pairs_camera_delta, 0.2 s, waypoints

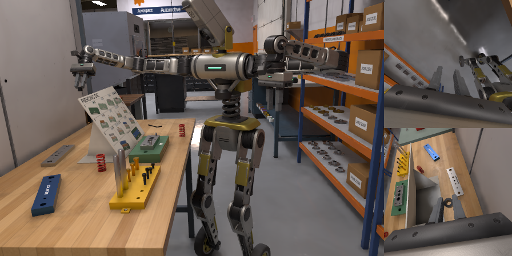R -541 -205 1416, -1 88 -48, -100 3 7, 21. L 286 -73 1023, 5 97 25, -54 -19 82, 28. Base. Camera 1283, -4 -97 -25

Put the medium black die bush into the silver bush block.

R: position x=+37 y=-22 z=-28 rotation rx=-0.2 ry=-1.8 rz=-0.4 grip=-21 | L: position x=+0 y=+0 z=+0 | base forward=+0 left=+0 turn_left=+0.0
